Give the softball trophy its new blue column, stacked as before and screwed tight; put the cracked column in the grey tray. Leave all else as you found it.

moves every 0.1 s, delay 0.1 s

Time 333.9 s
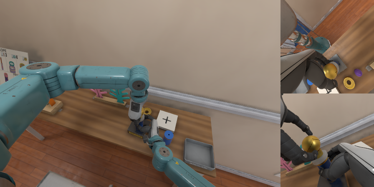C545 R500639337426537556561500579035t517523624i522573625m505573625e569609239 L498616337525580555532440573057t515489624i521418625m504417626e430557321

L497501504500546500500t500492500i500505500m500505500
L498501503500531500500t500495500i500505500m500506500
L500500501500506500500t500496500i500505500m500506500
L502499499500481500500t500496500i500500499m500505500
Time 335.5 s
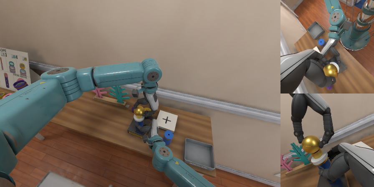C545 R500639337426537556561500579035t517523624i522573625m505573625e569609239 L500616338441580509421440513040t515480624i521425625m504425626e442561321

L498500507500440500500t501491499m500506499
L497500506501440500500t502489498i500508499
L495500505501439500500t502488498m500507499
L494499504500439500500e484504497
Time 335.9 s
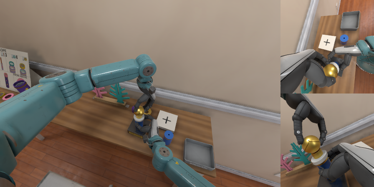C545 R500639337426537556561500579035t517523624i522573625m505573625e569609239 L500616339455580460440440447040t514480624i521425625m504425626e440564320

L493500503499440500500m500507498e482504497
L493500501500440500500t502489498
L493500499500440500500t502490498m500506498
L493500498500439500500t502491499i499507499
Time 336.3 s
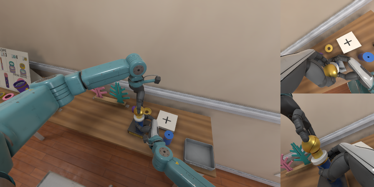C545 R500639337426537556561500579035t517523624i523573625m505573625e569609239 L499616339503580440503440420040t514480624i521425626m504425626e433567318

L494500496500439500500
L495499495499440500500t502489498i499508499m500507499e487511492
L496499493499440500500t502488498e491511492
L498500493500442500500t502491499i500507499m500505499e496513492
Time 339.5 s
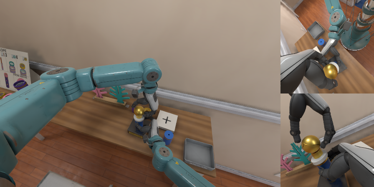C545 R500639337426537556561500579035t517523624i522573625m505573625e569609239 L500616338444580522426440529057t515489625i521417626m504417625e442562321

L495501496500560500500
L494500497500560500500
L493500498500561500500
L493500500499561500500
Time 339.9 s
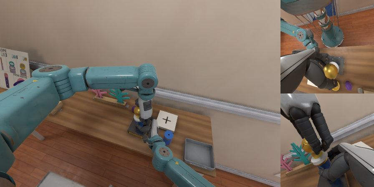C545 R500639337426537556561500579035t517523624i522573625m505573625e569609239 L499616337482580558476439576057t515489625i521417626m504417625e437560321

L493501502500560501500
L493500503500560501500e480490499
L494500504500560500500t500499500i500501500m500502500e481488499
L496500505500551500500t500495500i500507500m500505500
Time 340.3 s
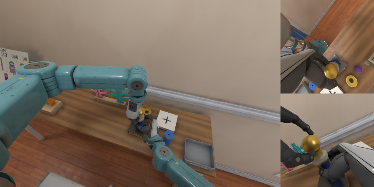C545 R500639337426537556561500579035t517523624i522573625m505573625e569609239 L498616337533580551544440567056t515489625i521417626m504417625e429557321

L498500504500538500500i500510500m500505500
L500500501500513500500t500495500i500505500m500505500
L501500499500486500500t500496500i500499500m500505500
L504500497500463500500t500496500m500505500
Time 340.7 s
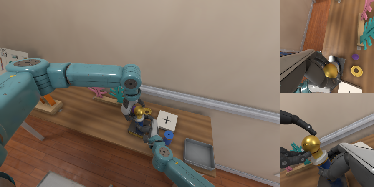C545 R500639337426537556561500579035t517523624i522573625m505573625e569609239 L498616338548580537563440549046t515483625i521422626m504423626e425554320

L506500496500448500500t500499500i500504500m500501500
L507500497500441500500t501487498i500513498m500505499
L507500499500439500500t502473493i499522495m500510497
L507500500500439500500t503466489i499526493m501513496e520505502
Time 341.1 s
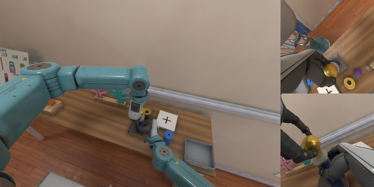C545 R500639337426537556561500579035t517523624i522573625m505573625e569609240 L499616337506580560508440579041t515480624i522423626m504425625e432558321

L507499501500439500500t503471491i499523494m501511496e519503501
L507499503500439500500t502475493i499519495m501509497e517504500
L506500504500440500500t502481496i498516497m500506498e514505500
L505499505500440500500t501490498i498510498m500504499
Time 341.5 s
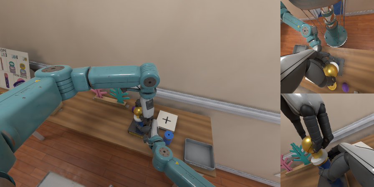C545 R500639337426537556561500579035t517523624i522573625m505573625e569609239 L500616337462580547450440562040t515480624i522424626m504425625e438560321

L504499506500440500500t501492498i498509498m500503499
L502499507501439500500t501493499i499508499
L501499507501439500500
L499499507501440500500t501487498i499512498m500506499
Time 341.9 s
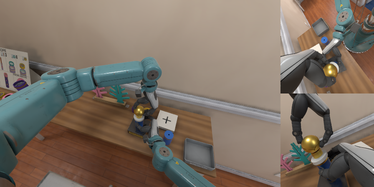C545 R500638337426537556561500579035t517523624i522573625m505573625e569609239 L500615338439580500420439501042t515481624i521423626m504424625e442562321

L497500507501440500500t502478495i499518496m501508498e491502499
L496500506500439500500t503477494i499519496m501509498e487502498
L495499505500439500500t502478495
L494499504500440500500t502480495i499517497m500508498
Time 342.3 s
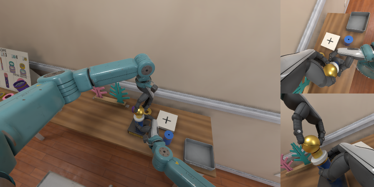C545 R500639337426537556561500579035t517523624i522573625m505573625e569609239 L500616339462580453449439439040t515479624i522423625m504425625e439564320

L493500502501440500500t502481496i499516497
L493499500501440500500t502482496i499515497m500507498
L493499499500439500500t502484496e481508493
L494500498499439500500i498514497e483509493
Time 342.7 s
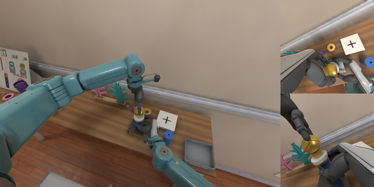C545 R500639337426537556561500579035t517523624i522573625m505573625e569609239 L499616339512580441515440421040t515479624i522423626m504425625e431568318

L494500496500440500500t502485497e486511492
L495499494500440500500t502484496e490513491
L497499493499440500500t502485497i499513498m501506499e495514492
L499499494499449500500t500494499i500506499m500502499
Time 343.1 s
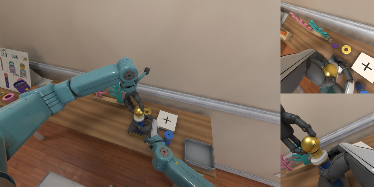C545 R500639337426537556561500579035t517523624i522573625m505573625e569609239 L498616339553580472570440462041t516480624i521423625m503425625e425572314

L500499496500462500500t499500500i501500500m500499500
L501499497500478500500t499501500i500499500m500499500
L501500499t500502500i499499500m500499500
Lt500503500i499499500m500498500
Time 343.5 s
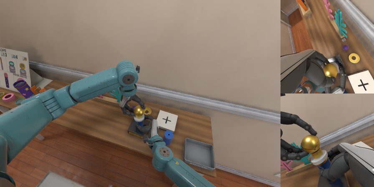C545 R500639337426537556561500579035t517523624i522573625m505573625e569609239 L498615338561580499580439498044t515481624i522421626m504423625e425576312

Lt500505500i499497500m500496500
Lt500507500i500495500m500494500
Li500495500m500497500
Li500499500
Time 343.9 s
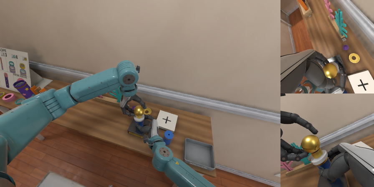C545 R500639337426537556561500579035t517523624i522573625m505573625e569609239 L498615338560580499580440498056t515488624i521416626m503417625e425577312

L500500502500509500500i500502500m501500500
L500500503500522500500
L501501505500539501500
L503501506500552500500
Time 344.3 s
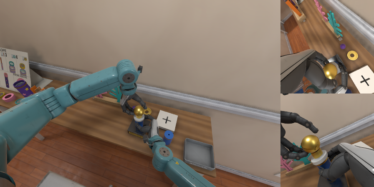C545 R500639337426537556561500579035t517523624i522573625m505573625e569609239 L498615339559580486578440481056t515489624i521417626m504417625e425575312

L505500506500558500500
L505500505500560500500e510484510
L506500503500561500500e513484509
L506499502500561500500e516487508
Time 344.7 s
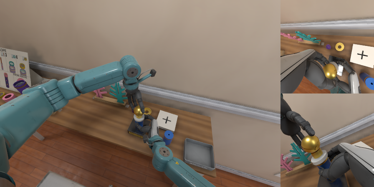C545 R500639337426537556561500579035t517523624i522573625m505573625e569609239 L499615339528580447538440429056t515489624i521418626m504417625e428570316

L507500500500561500500e518490507
L507500499500561499500e518491506
L506500498500561499500e517492505
L505500496500560500500e516493504
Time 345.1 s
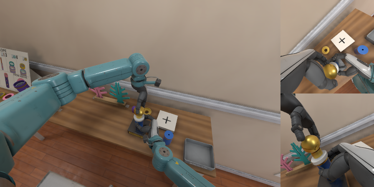C545 R500639337426537556561500579035t517523624i522573625m505573625e569609239 L500616339476580445468440427056t515489624i521418626m504417625e435565319

L505500495500560500500e514494503
L504500494500561500500e511495502
L502500493500561500500e507495502
L500500493500560500500
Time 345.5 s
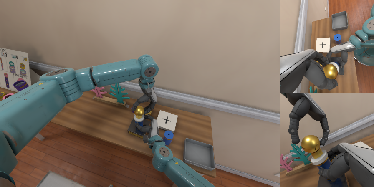C545 R500639337426537556561500579035t517523624i522573625m505573625e569609239 L500616338442580484423440478056t515489624i521418626m504417625e441562321

L498500494500560500500
L497501494500560500500
L496500495499560500500
L495500496499561500500
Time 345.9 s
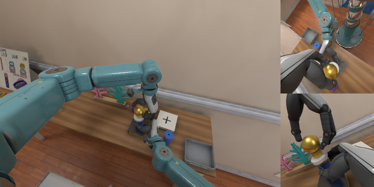C545 R500639337426537556561500579035t517523624i522573625m505573625e569609239 L500615337451580535434440545056t515489624i521418626m504417625e441561321

L493500497500561500500e485492501
L493500498500560500500e483491501
L493500500500560500500e482492500
L493501502500560500500e481492499
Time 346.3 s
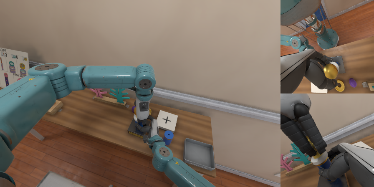C545 R500639337426537556561500579035t517523624i522573625m505573625e569609239 L499615337495580560493440579056t515489624i521418626m504417625e435558321

L494500503500560500500
L494500504500560501500t500498500i500501500m500502500
L496500505500551501500t500495500i500505500m500505500
L498500504500537500500
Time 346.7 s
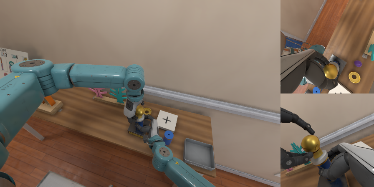C545 R500639337426537556561500579035t517523624i522573625m505573625e569609239 L498615338542580543557440556055t515488624i521418626m504418625e427555321

L500501501500512500500t500495500i500505500m500505500
L501500499500486500500t500496500i500505500m500499500
L503500497500464500500t500496500i500501500m500499500
L505500496500448500500t500501500
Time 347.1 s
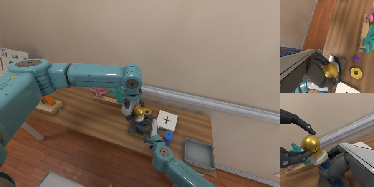C545 R500639337426537556561500579035t517523624i522573625m505573625e569609239 L498615338541580544554440558046t515483624i522423626m504421625e426555320

L507500497500441500500t501490499i499509499m500505499e520506503
L507500498500440500500t502476495i499519496m500510498e521505502
L507500500500439500500t504463488i499527493m500514497e520506501
L507500501500439500500m500512497e519507500
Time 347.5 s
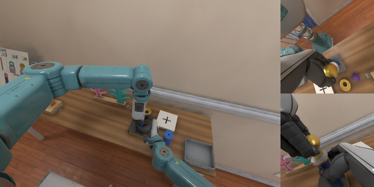C545 R500639337426537556561500579035t517523624i522573625m505573625e569609240 L499615337499580560499440580041t515480624i522424626m504424625e432557321

L507500503500439500500t504466489m500513497e517506500
L506500504500439499500t504470491i498523494m500511497e514505500
L505500505500439499500t503474493i498520495m501510498
L504501506500440499500t502480495i498516496m501507498
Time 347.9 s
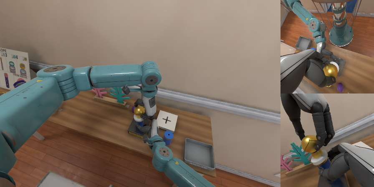C545 R500639337426537556561500579035t517523624i522573625m505573625e569609240 L500615337452579538438439549040t515480624i522424626m503425625e440560321

L502500507500440499500t502486497i499512498m501505499
L500500507500440499500t502490498i499509498m500504499
L499500507500439499500t502491499i499509499e495503499
L497500507500439500500t502489498i499510498e491502499
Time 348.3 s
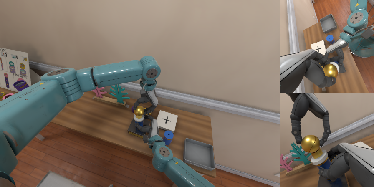C545 R500639337426537556561500579035t517523624i522573625m505573625e569609239 L500615338443580481425440474042t515481624i521424626m504424625e441562321

L496500506500440500500t503482497i499514498m501506499
L494500505500440500500t503478495i499517496m501508498
L493500503501440500500t503477495i499518496
L493500502501440500500t503478495i499517496
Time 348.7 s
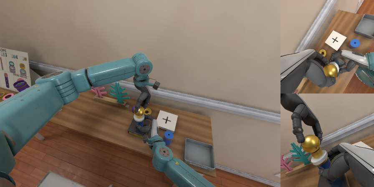C545 R500639337426537556561500579035t517523624i522573625m505573625e569609239 L500615339473579446464439429041t515481624i521424626m504424625e438564320

L493500500500439500500e479508494
L493500498500439500500t503479495e479508493
L493500497501440500500e482510492
L494500495501440500500e485512491
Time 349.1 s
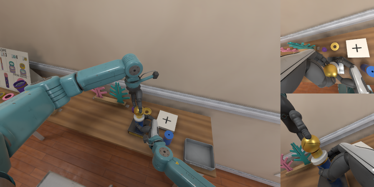C545 R500639337426537556561500579035t517523624i522573625m505573625e569609239 L499615339525580445532439427041t514480624i522424626m504424625e430568317

L496500494500440500500e489513491
L497500494500440501500t503483496i499514497m500506498e495514492
L498500494500449501500t501493499i500506499m500503499e500512494
L500500495500462500500t500501500i500499500m500499500
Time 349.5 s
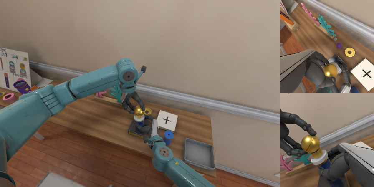C545 R500639337426537556561500579035t517523624i522573625m505573625e569609239 L498615339558580483577440477041t515481624i522424626m504424625e425573314

L501500497500478500500i500499500
Lt500501500i500498500m500498500
Lt500502500i500498500m500498500
Lt500505500i499496500m500496500
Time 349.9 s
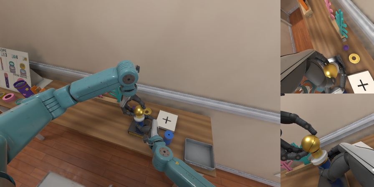C545 R500639337426537556561500579035t517523624i522573625m505573625e569609239 L498615338560580500580440499046t514483624i522421626m504421625e425576312

Lt500507500i499495500m500494500
Lt501505500m500497500
L499501500500501500500i500499500
L500501502500511500500i500501500
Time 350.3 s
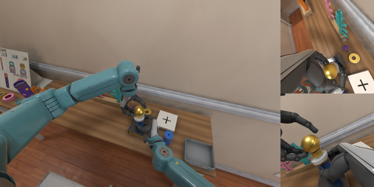C545 R500639337426537556561500579035t517523624i522573625m505573625e569609239 L498615338560580499580440499056t515488624i521416626m504417625e425576312

L500500503500524500500
L502500505500539500500
L503500506500551500500
Rt501534488i498473491m499487495 L504500506500558500500
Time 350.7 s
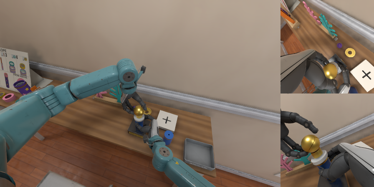C545 R500639337426537556561500579035t517523624i522573625m505573625e569609239 L498615339554580474572440466056t515489624i521417626m504417625e425574313

L505500505500560500500
L506500503500560500500e514485510
L507500502500560500500
L507500501500560499500
